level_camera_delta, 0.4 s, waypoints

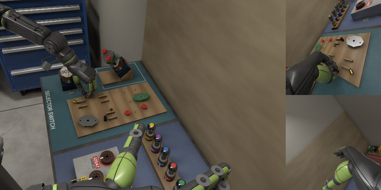R 65 248 162, 56 14 82, 83 -6 -55, 96, tips 15 -12 123, 21 106 124, 4 106 125, -13 107 122, -28 104 102. L -177 651 678, 0 100 0, -96 0 27, 4, tips 15 -38 124, 24 -58 126, 7 -57 126, -10 -40 65, -21 -39 59. Base. Camera 684, 6 69 72, 100 -9 0

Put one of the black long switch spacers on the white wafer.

R500500500 L498466503500500499496t501489496i498507498m499505497r500500496l501500496 B500500500
